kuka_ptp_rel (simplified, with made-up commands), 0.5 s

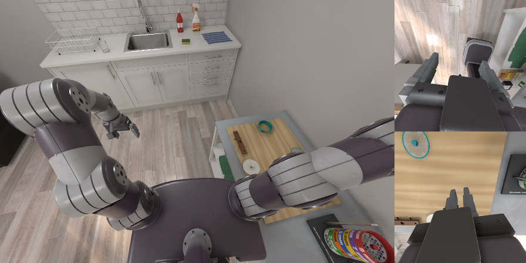R joints 78 12 38 97 3 21 -9, 151 -578 164, 6 -19 -98, -95 -32 0, 17. L joints 23 8 28 100 0 44 -23, 389 330 232, 0 0 -100, 0 -100 0, 94. Torso joints 759. Base. Camera 11 -5 802, 55 -3 -83, -6 -100 0

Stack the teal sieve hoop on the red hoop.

R: PTP_REL {A1 -15.57, A2 10.67, A3 -2.10, A4 -9.81, A5 -1.07, A6 1.15, A7 4.50}
